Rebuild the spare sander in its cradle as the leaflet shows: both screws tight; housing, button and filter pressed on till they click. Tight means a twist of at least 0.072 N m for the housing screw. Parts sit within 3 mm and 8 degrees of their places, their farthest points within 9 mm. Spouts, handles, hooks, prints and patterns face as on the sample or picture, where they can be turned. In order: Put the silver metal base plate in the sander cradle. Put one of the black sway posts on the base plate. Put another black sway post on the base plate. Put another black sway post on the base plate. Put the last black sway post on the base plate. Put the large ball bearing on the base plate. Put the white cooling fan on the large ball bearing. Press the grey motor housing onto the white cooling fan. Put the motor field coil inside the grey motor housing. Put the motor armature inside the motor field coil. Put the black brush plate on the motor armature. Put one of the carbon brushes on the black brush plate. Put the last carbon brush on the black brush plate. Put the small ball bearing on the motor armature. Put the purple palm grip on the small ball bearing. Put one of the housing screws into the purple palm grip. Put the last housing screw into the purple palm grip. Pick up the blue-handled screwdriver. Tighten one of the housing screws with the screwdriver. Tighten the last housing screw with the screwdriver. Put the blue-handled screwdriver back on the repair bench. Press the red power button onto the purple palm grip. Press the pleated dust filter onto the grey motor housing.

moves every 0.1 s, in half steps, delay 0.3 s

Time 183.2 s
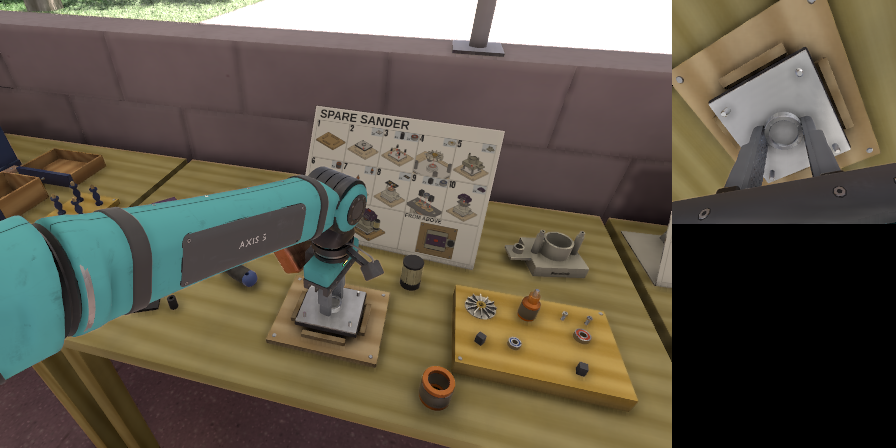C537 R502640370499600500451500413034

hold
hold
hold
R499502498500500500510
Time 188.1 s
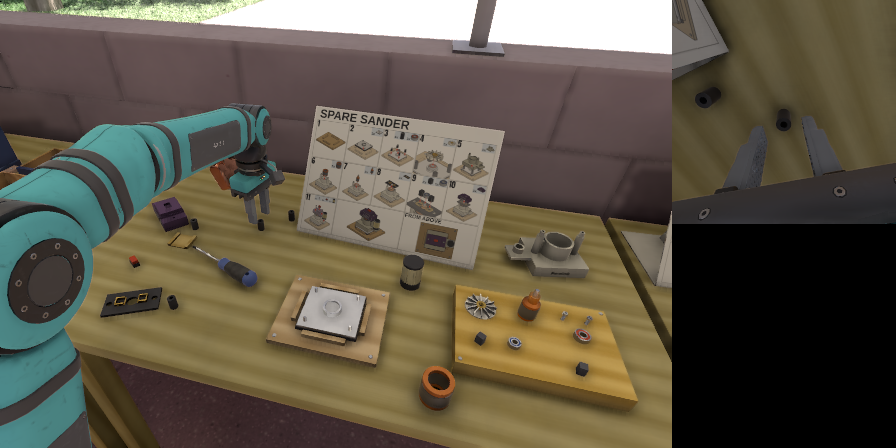C537 R458640439500600499451500413036

hold
hold
hold
R502498499502500499464
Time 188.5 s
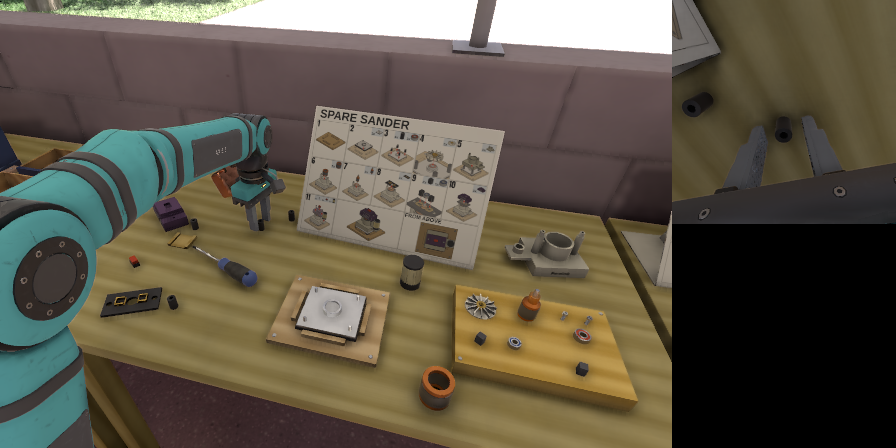C537 R458645439500600499451500413036

hold
hold
hold
hold
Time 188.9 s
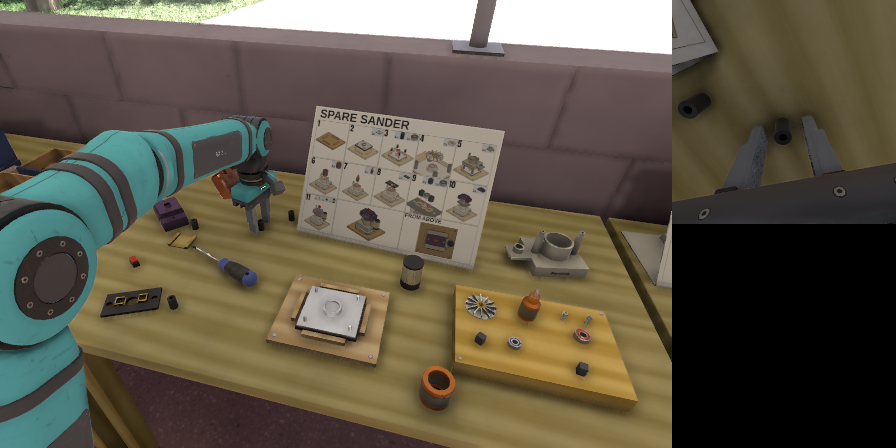C537 R458646439501600499451500413035

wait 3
R500486496
R502470492
R512444480
R524422461
R543416430
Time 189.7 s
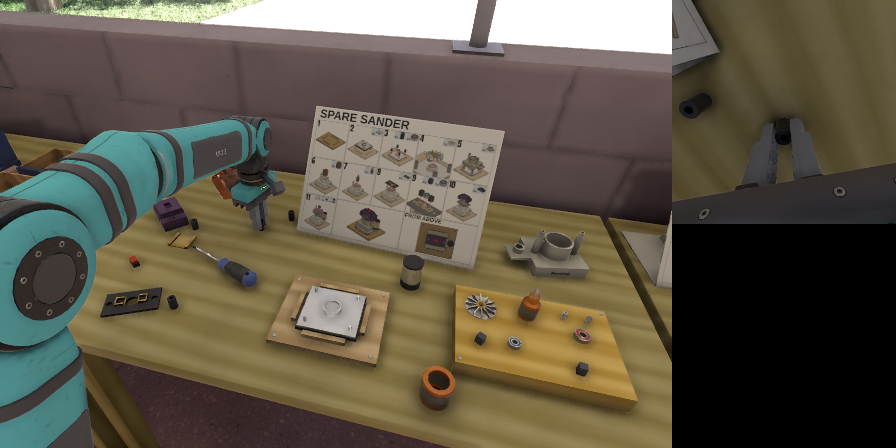C537 R458646439501600500451500413014

R560422402
R577446379
R587468364
R592486357498500501500
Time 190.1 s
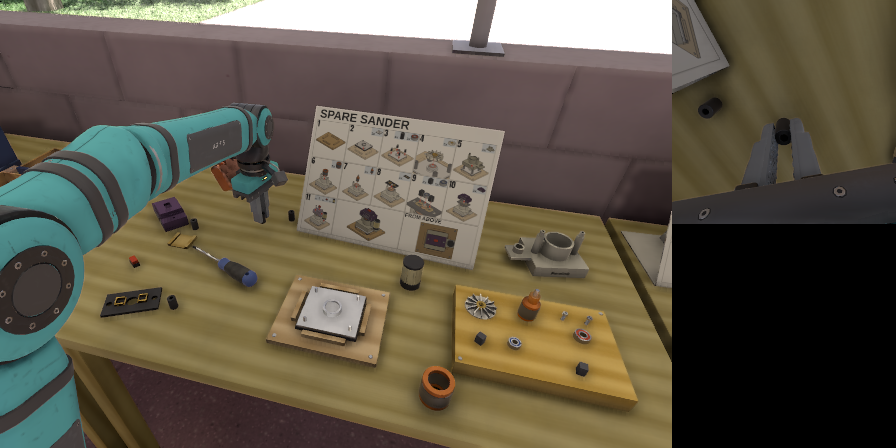C537 R461636435501600500451501413014

R593496354
R592498353
R589498356
R579498371
